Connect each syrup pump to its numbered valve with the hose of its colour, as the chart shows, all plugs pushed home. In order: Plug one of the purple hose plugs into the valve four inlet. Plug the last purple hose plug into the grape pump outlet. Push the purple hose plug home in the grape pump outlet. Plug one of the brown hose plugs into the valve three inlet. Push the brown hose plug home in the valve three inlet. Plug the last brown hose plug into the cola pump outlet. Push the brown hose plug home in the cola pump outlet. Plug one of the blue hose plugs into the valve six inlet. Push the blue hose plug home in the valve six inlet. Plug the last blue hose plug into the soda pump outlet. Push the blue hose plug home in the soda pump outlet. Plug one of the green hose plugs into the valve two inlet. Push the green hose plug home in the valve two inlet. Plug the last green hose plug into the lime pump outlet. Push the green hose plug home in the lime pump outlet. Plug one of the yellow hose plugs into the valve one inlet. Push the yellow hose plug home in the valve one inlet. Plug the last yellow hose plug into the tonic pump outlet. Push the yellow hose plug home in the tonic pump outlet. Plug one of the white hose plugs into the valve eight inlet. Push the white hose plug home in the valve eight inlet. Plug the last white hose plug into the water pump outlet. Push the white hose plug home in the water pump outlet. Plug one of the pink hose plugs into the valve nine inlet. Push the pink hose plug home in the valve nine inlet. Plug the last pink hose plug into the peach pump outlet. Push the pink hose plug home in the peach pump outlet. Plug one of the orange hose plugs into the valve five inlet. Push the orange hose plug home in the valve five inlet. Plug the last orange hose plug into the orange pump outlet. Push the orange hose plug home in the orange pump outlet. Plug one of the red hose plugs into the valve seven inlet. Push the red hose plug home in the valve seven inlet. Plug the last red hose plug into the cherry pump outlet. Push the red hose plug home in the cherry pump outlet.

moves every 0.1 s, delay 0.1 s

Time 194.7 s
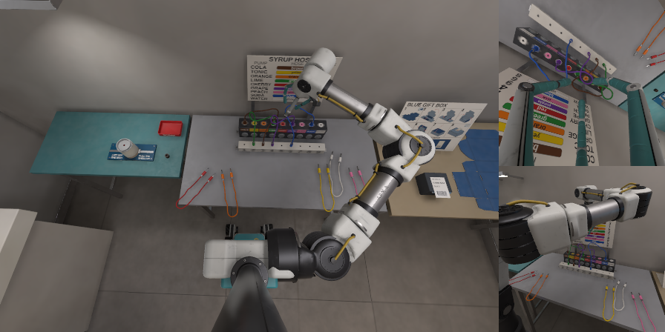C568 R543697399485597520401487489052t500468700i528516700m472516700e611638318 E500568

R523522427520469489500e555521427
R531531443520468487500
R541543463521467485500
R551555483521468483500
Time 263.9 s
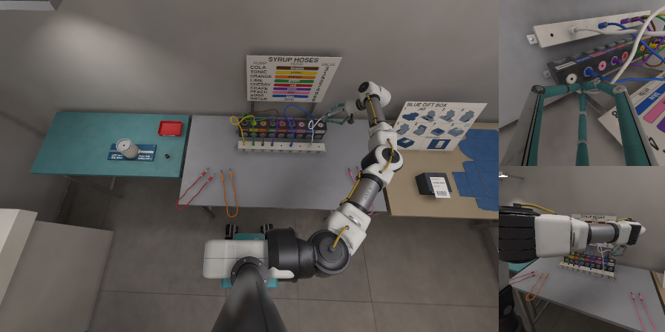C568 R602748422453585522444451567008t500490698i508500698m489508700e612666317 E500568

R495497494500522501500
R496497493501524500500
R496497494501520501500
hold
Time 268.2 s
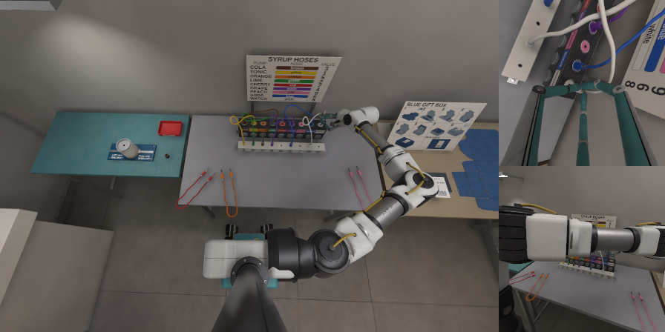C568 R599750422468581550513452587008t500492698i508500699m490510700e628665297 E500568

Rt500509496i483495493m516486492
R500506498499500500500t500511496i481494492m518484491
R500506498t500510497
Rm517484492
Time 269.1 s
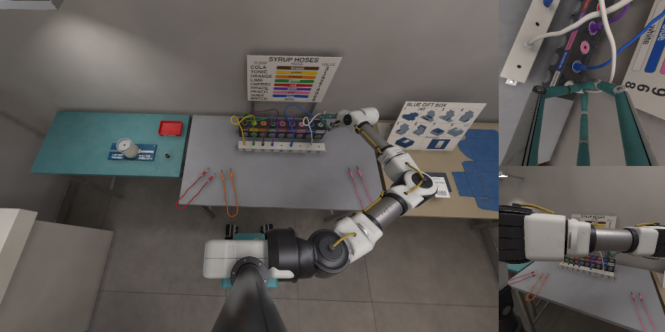C568 R600751423467580550513451586007t500493697i509500698m492512699e628665298 E500568

R500491500
R499490502e498495505
Rt500506498i487498496m512487494
R498494501
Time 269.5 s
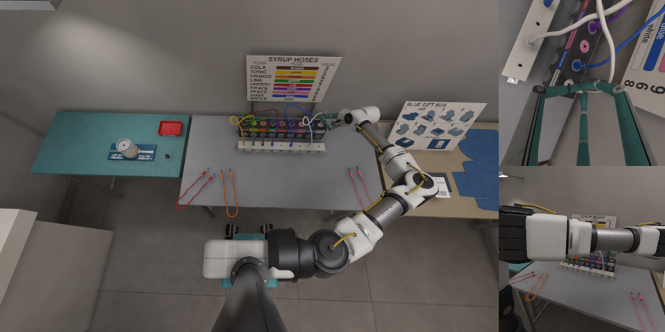C568 R600749422468581549513452587007t500492698i508499698m491511700e627664298 E500568

hold
R498498499
hold
hold
hold
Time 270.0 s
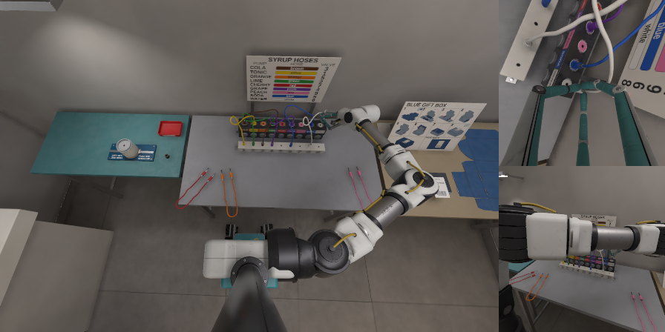C568 R599749423468581549513452587008t500492698i508499698m491510700e627664298 E500568

R499501496501500503500
R499504495502500505500
R500506495
R500505496
R499505498
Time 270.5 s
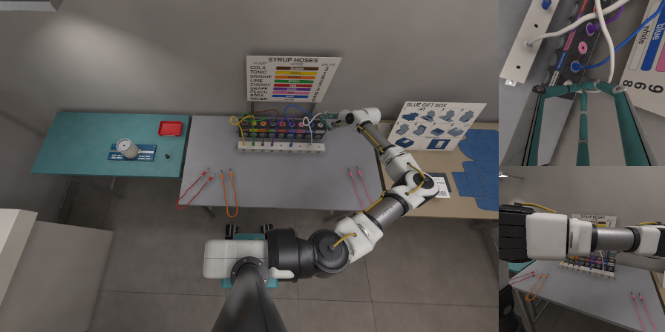C568 R599750422465579550515452586008t500492698i508499698m491510700e628665297 E500568

R499505498
R499505498t500507498i486497495m513487494
Rt500508497i484496494m515486493
Rt500510497i482495493m517485492
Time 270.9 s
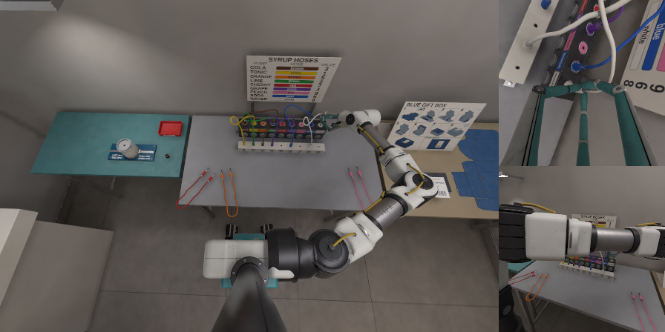C568 R600751423464578551515451586008t500492698i509500699m491511700e628666297 E500568

Rt500510496i481494492
R500504498499500500500m517484492
hold
hold
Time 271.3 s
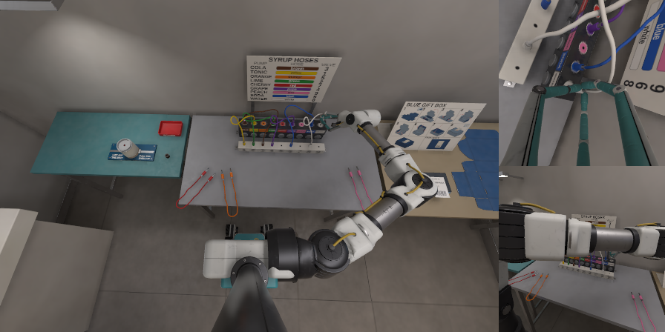C568 R600751423464578551515451586007t500493697i508499698m491511700e628666298 E500568

hold
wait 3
R499497498
R499491498
R501492497
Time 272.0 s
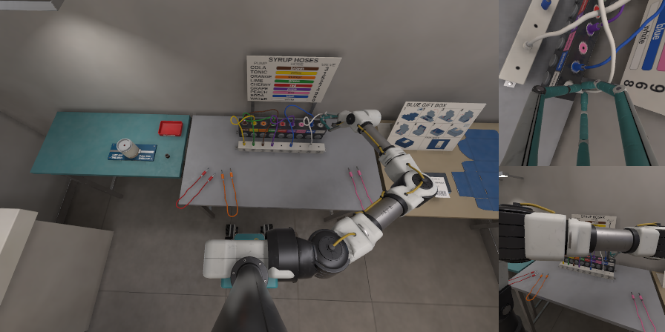C568 R600751422464578551515451586007t500493697i508499698m491511700e628666297 E500568

R501496496t500508498i484497495m514486493
R501502496t500506498i487499496m512487494
R500505497t500506498
R499506499
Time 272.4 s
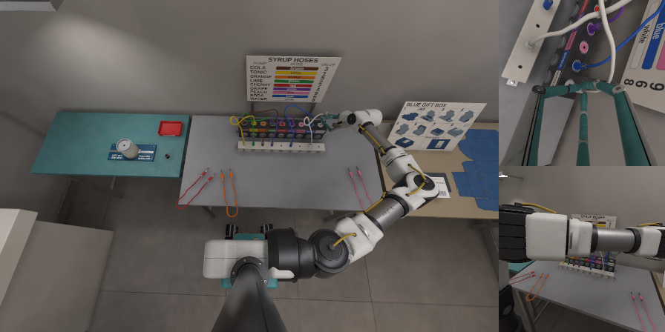C568 R600751422464578551515451586008t500492698i508499698m491511700e628666296 E500568

R498506498t500507498i486498495m513487494
Rt500508497i484497494m515486493
Rt500510497i482495493m516485492
R500505498i481495493m517484492
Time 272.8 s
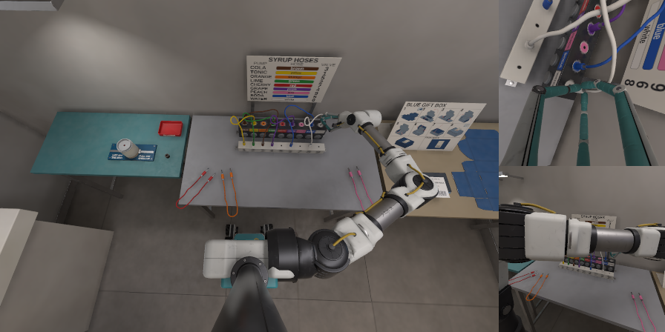C568 R601751422464578551515451586007t500493697i509499698m492511700e629666297 E500568

Rt500510497
hold
hold
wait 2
R500499498
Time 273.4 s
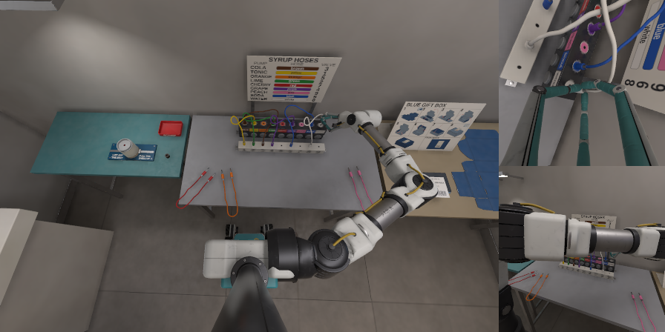C568 R601751422464578551515451586007t500493697i509499698m492512700e629666297 E500568

R500493499
R500490500
R499490502
R498491502t500506498i487499496m512487494
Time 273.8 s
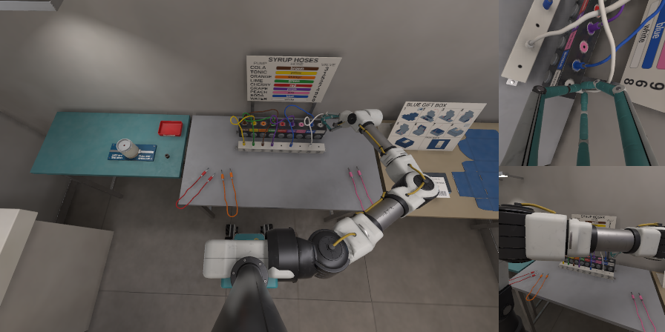C568 R601750422464578550515452586007t500492698i508498698m492511700e628666296 E500568

hold
hold
hold
hold
R498490498
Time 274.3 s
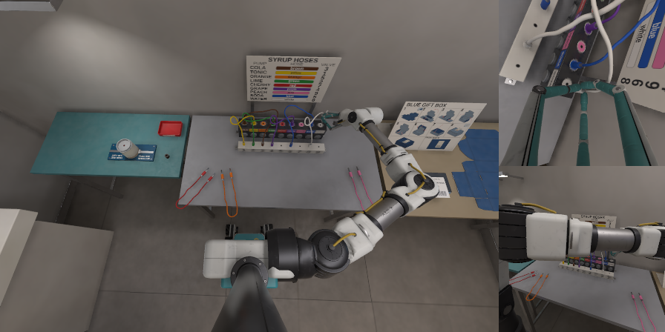C568 R600748422464578550515452586007t500492698i508498698m491511700e628665296 E500568

R499480498
R499467498
R498458498e504485496
R498447498e504483497
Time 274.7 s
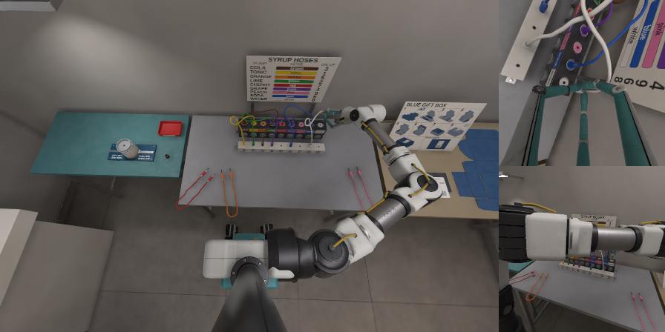C568 R601742422464578551515451586007t500492698i508498698m491511700e629664295 E500568

R498440498e504480496
R498434496500498495500
R497435490501494490500
R496446475502490483500
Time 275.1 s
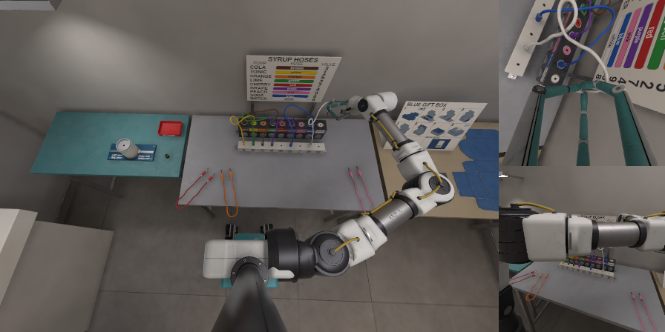C568 R600719421466580550511450586007t500492698i508498698m491511700e631655292 E500568

R496460459502487478500t500507498i486498495m513487494
R495480447501484474500t500509497i484497494m515486493
R495495443500482472500t500510496i482496493m517485492
R494506444498481471500t500511496i481496493m518484491
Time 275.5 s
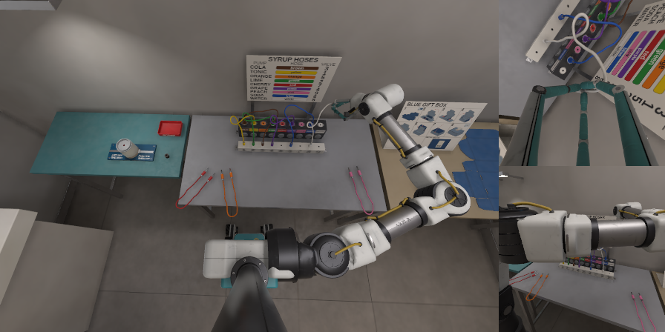C568 R600711409479585548487449585007t500492698i508498698m491511700e634652285 E500568

R494510447497480472500
R493512449496480472500
R494514452494479472500
R493519456493479472500t500508497i484497494m515486493
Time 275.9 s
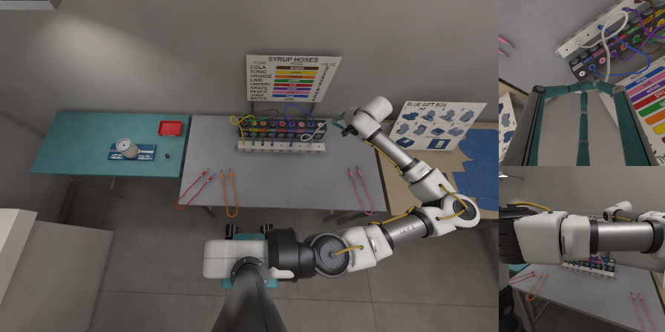C568 R600715389500591542449464578007t500492698i508498698m491511700e638653275 E500568

R493525461491479473500t500506498i487499496m512487494e501502500
R492533467489479474500e498503508
R492537474488479474500
R492542481487479475500
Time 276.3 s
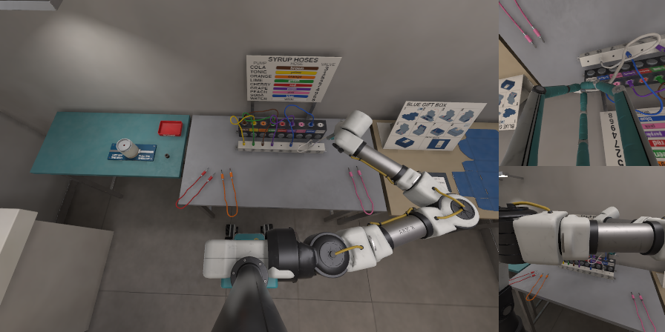C568 R600724379517592536426488567008t500492698i508498698m491510700e638653276 E500568

R492545486486480475500
R491547489484480476500
R491549491483480476500
R491551491481480477500e478515543
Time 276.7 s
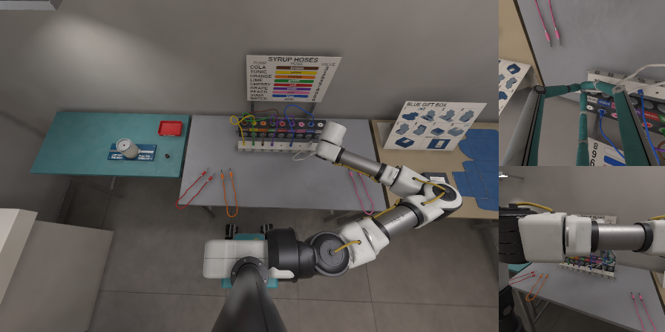C568 R599739373536590527414520547008t500492698i508498698m490510700e634657286 E500568

R492553491480481478500
R492556490479481479500
R492559490479482480500
R492561490479484482500
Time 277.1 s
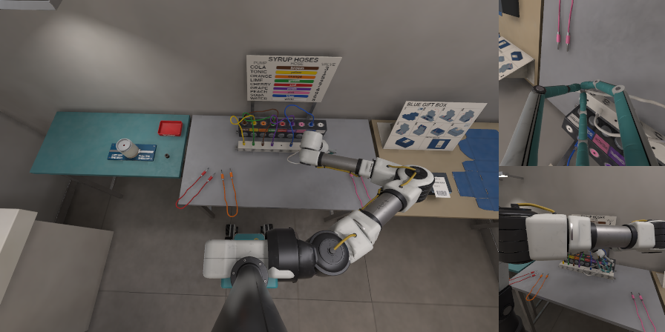C568 R598757370553583516415550519008t500491698i508498698m490509700e626663301 E500568

R493560492481486484500e464528536
R494554494486490488500
R496547496491493492500t500508498i486498495m514488494
R498536498495496496500t500509497i484497494m516487493
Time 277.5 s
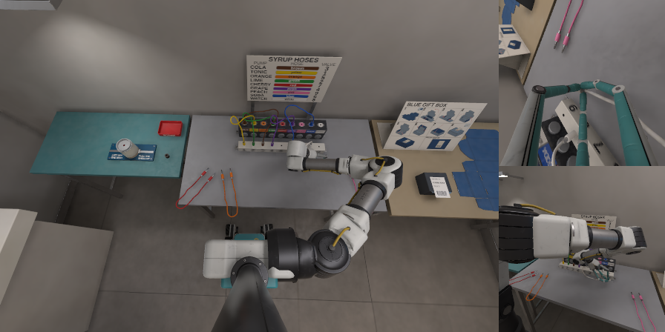C568 R597779367566575508425566494008t500491698i508498698m490509700e612675315 E500568

R499526498t500507497i487499495m513489494
R499514499
hold
Rt500507498
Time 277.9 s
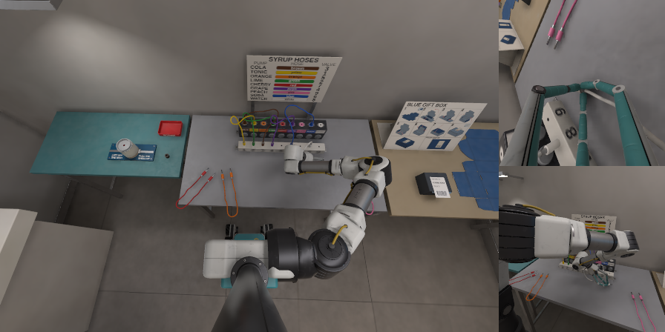C568 R597786367567574508426567491008t500491698i508498698m490509700e609679317 E500568

hold
hold
Rt500504499i493499498m507494497
Rt500500499i500500501m500500501
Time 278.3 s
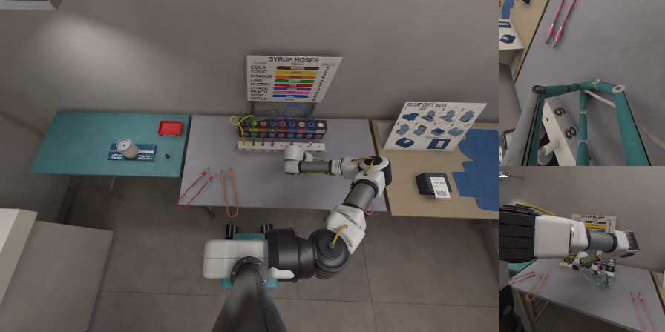C568 R597786367566574508426567491008t500491698i508498698m490509700e609679317 E500568

Rt500499500i501501500m499500500
Rt500498500i501501500m499501500
Rt500498500i502501499m499501499
Rt500497500i503502500m499501499
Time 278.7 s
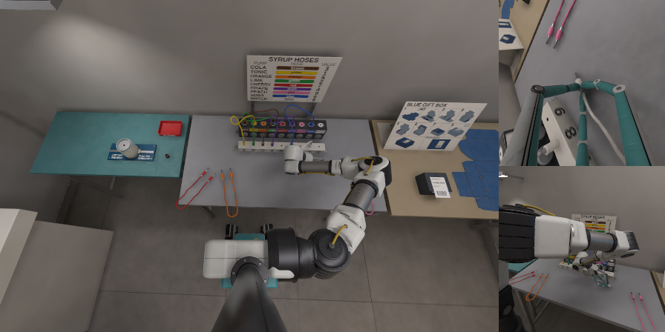C568 R597786367566574508426567491012t500489698i509499698m487511701e609679317 E500568

R499499499t500491501i509508501m493503499
Rt500485501i513512501m488505499
Rt500483501i515513501m487505500
Rm492503500
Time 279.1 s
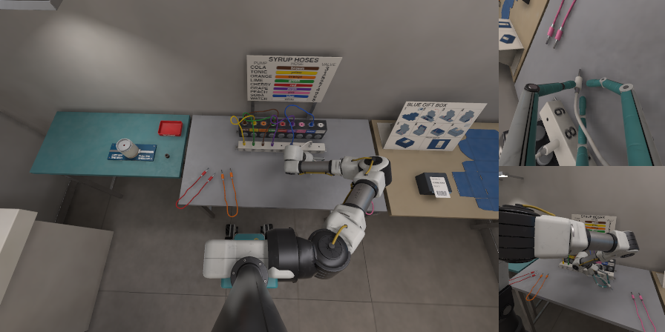C568 R597786367566574508426567491036t500476699i521509699m478515699e609679317 E500568

Rm497501500
Ri501502500
hold
hold
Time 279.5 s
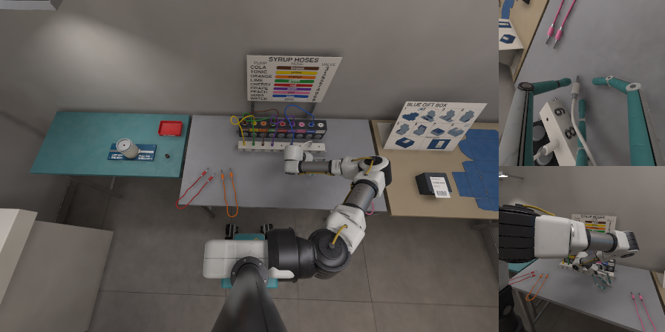C568 R597786367566574508426567491051t500468699i527515699m473516700e609679317 E500568

R499496499
R499491499
R499487499
R499485499
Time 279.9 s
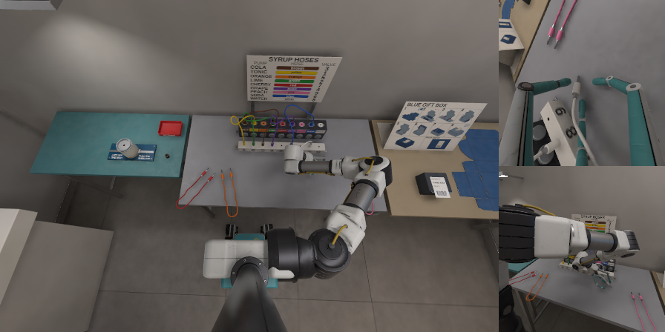C568 R597784367566574508426567491051t500468699i527516699m473516700e609678317 E500568

R499484499
R499484499
R499484499
R499484499
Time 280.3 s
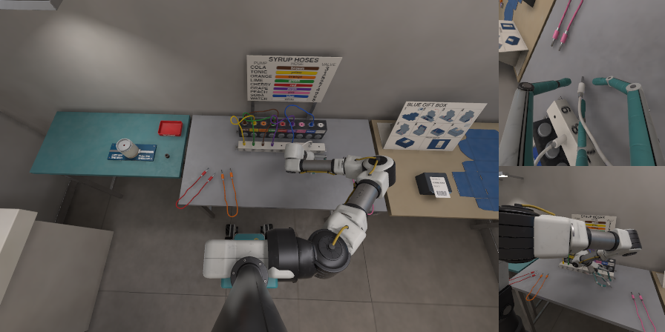C568 R597779367566574508426567491051t500468699i527516699m473516700e611675316 E500568

R499486499
hold
hold
hold
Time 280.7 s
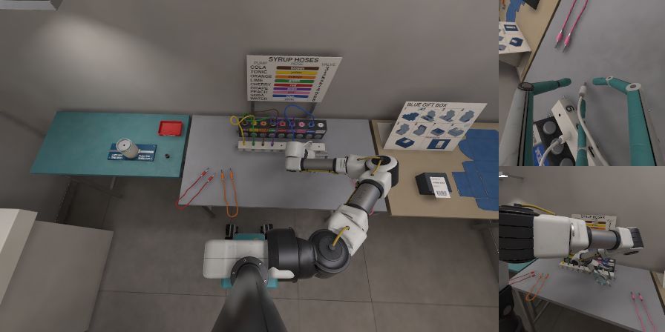C568 R597776367566574508426567491051t500468699i527516699m473516700e612674315 E500568

hold
hold
hold
R499498499501500501500
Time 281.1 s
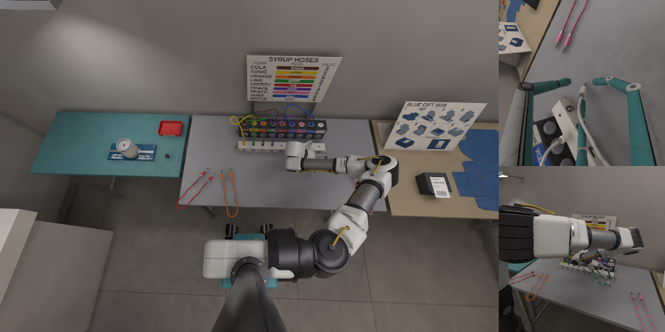C568 R597776367566574508426567491051t500468699i527516699m473516700e612674315 E500568

R500496500501502505500
R502493502502505510500e514488489
R504490504502508516500
R505488505503511521500
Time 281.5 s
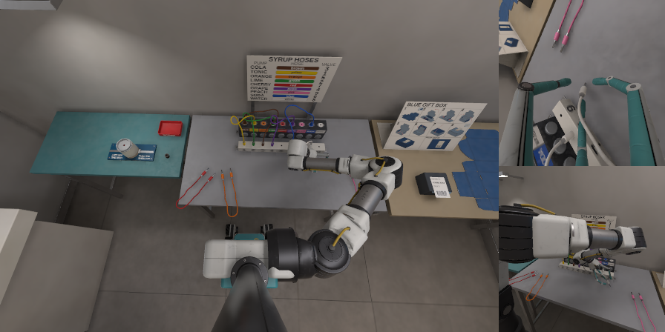C568 R597775367562578507422562494051t500468699i527516699m473516700e614673314 E500568

R507486505503514526500
R508486505502516529500
R508486505501516528500
R506487506500514525500
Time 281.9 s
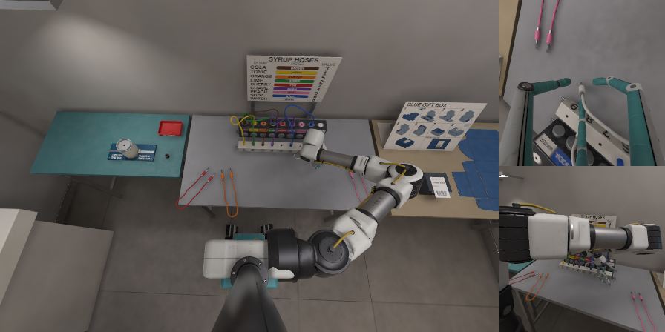C568 R598772369533594500406533511051t500468699i527516699m473516700e625666302 E500568

R504489505500511520500
R503491504500509515500
R502494502
R500496500500503504500
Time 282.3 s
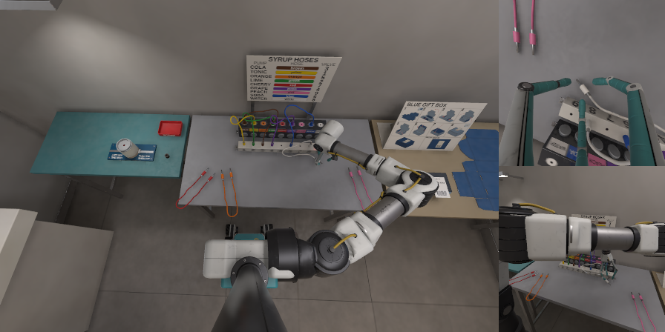C568 R598770370515599498404516521051t500468699i527516699m473516700e628664297 E500568

hold
R499498499
hold
hold
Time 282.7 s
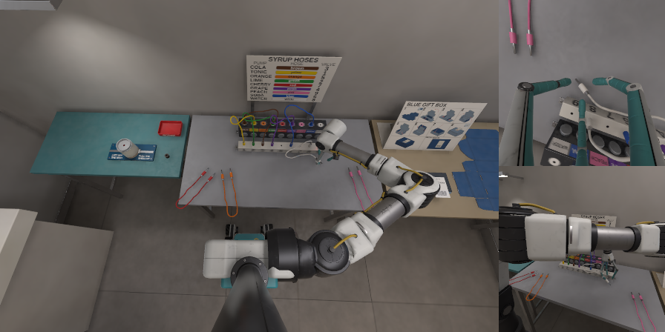C568 R598770371513599497404514523051t500468699i527516699m473516700e628664297 E500568

hold
hold
hold
hold
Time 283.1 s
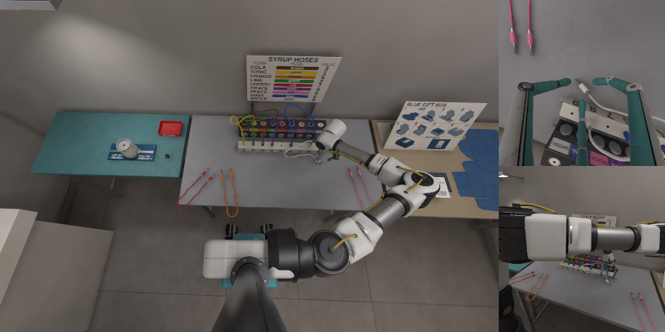C568 R598770371513599497404514523051t500468699i527516699m473516700e628664297 E500568

R499499500499495501500
R500499501498490502500
R500498502496483503500
R500498503495478503500
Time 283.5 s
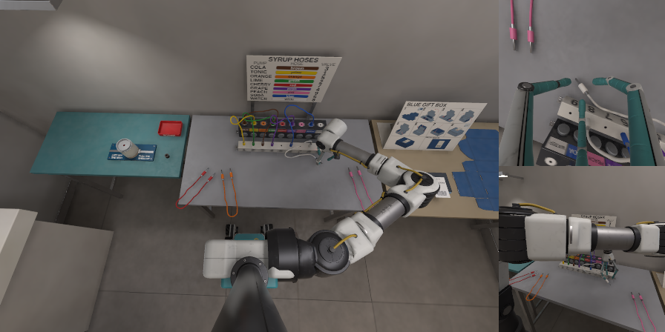C568 R598770371512599497402513516051t500468699i527516699m473516700e628664297 E500568

R500497504494471504500e496496508
R500498504494466505500
R501497504494462506500
R501498504494460507500
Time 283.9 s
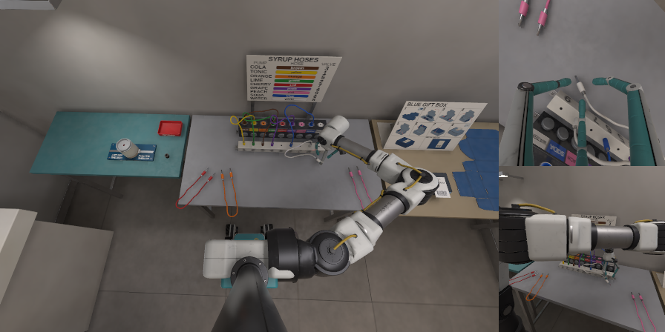C568 R599769372508599493403506477051t500468699i527516699m473516700e627662299 E500568

R501497504494458508500
R501497504494457509500
R501497505494457509500e494499509
R501498505495458509500e493500510
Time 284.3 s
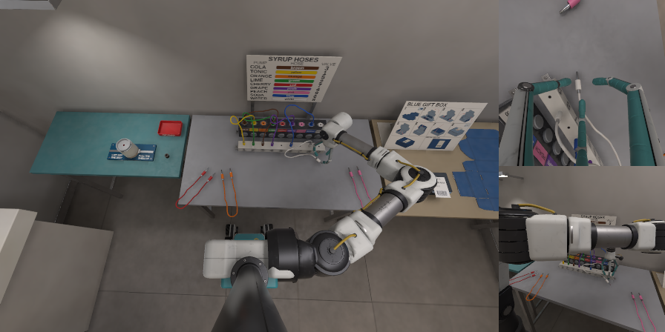C568 R599769374503599488425495434051t500468699i527516699m473516700e626662301 E500568

R500498505496460509500e493499510
R500498504497462509500
R500498503498467508500
R500497503498472507500
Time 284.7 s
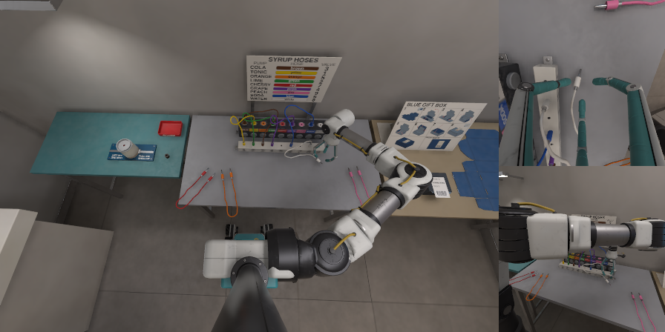C568 R599769375499599484461485409051t500468699i527516699m473516700e624662304 E500568

R500498502499479505500
R500498502499485504500
R500498501500491502500
hold
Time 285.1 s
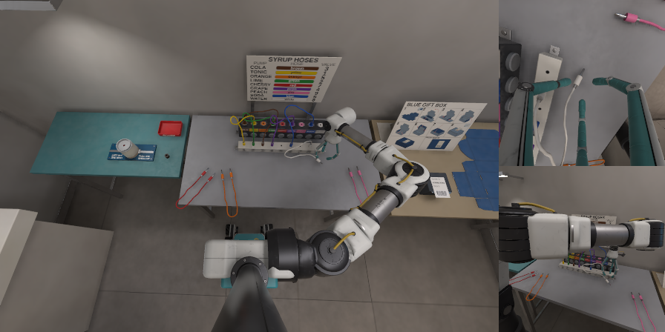C568 R599769376497598483480482404051t500468699i527516699m473516700e623663305 E500568

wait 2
R499499498500500500500
hold
R499499498500502499500
R498499498500506498500
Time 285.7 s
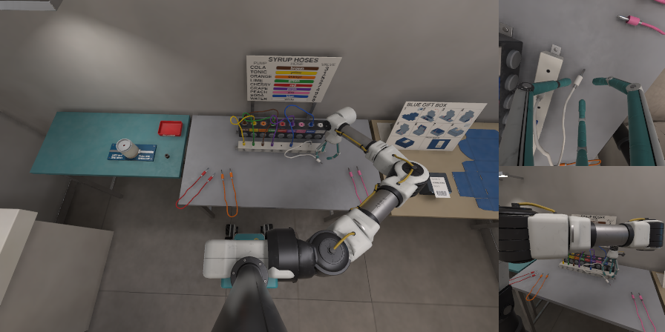C568 R600769376497598483482483403051t500468699i527516699m473516700e623663305 E500568

R498500497500512495500
R497501497501517493500
R497501496502522491500
R497502496503527489500e500499500
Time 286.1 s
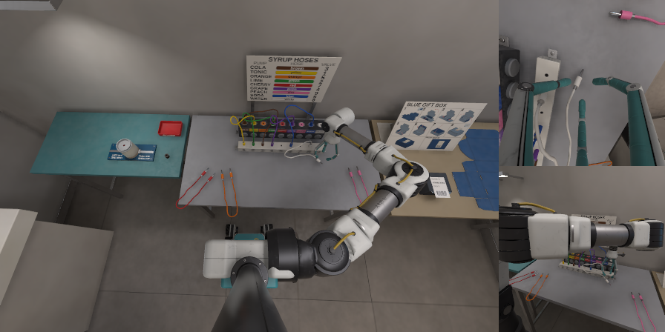C568 R599769376501599484465485407051t500468699i527516699m473516700e623663305 E500568

R496502496504532488500e500499500
R496502496504536487500e498500503
R496502496506538486500e498503503
R496502496507538486500e498501503
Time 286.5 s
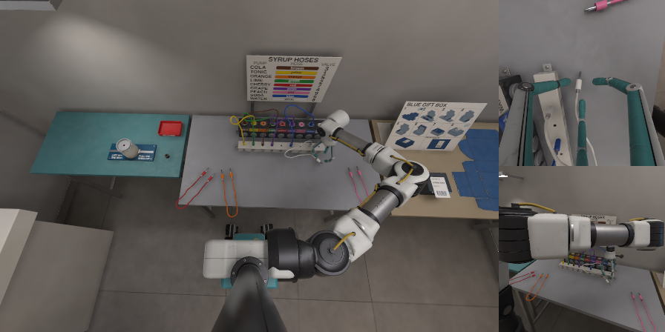C568 R599770375508599486435494424051t500468699i527516699m473516700e623663305 E500568

R497502496508539486500e498503502
R496501496509539487500
R496502496510539487500
R496502496511538487500
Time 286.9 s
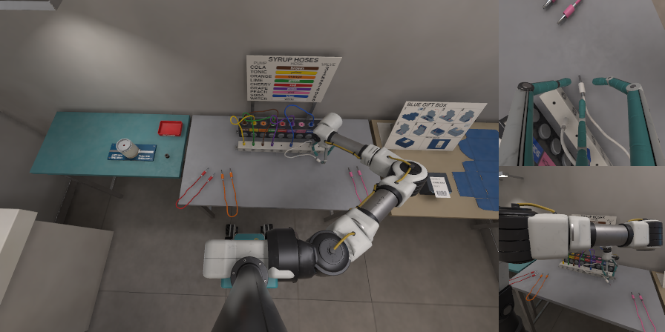C568 R599771374518598489409512460051t500468699i527516699m473516700e622663306 E500568

R496502496512538488500
R496503496513538488500
R497503496514536489500
R497502496513534489500e497507502
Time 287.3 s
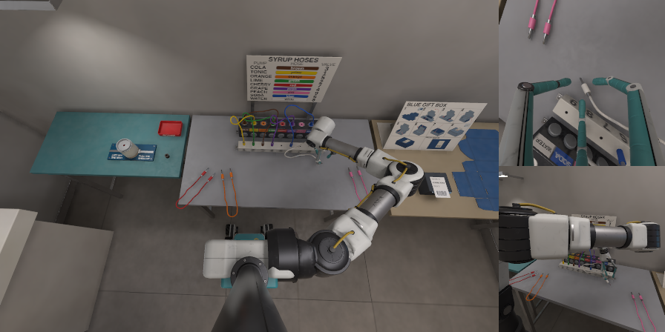C568 R599772374528596492404528504051t500468699i527516699m473516700e622666306 E500568

R497502496512530491500e496505504
R497502496511525492500
R497502497510520494500
R497501497508515495500
